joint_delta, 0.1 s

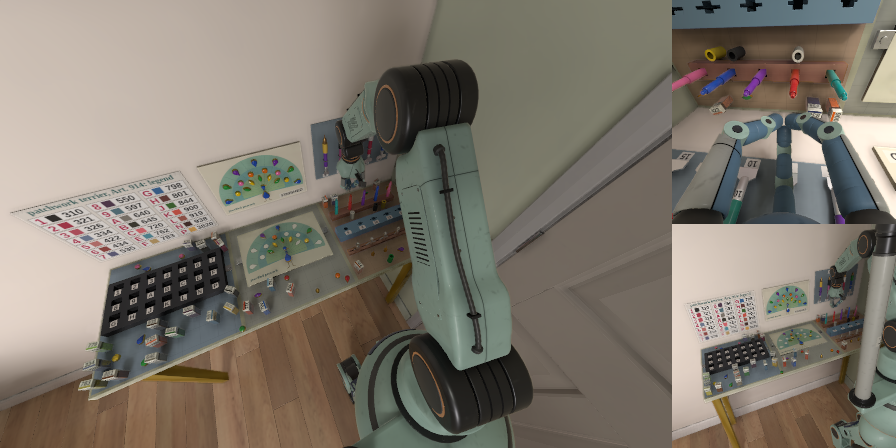R joints 10 37 88 -7 39 -63, 580 -128 936, 16 -12 -98, 53 85 -2, 4, tips 0 -10 147, 8 5 147, -8 5 146. Torso joints 290. Base. Camera 38 180 1532, 54 -25 -81, -42 -91 0

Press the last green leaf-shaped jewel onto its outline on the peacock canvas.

R527518478491490306499i501500500m500500500 B500500500
